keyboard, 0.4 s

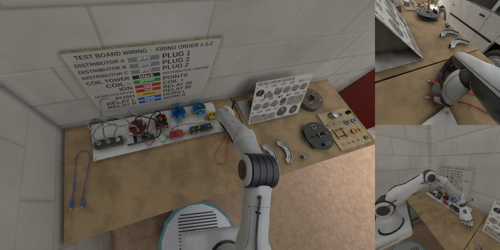R 426 989 467, 9 94 34, 86 10 -50, 7, tips 24 46 154, 25 87 156, 9 62 105, -14 57 94, -31 55 85. Base. Camera 989, 10 89 44, 99 -11 0

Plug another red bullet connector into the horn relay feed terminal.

> f2 x2 thumb 0 -3 0 index 1 -5 0
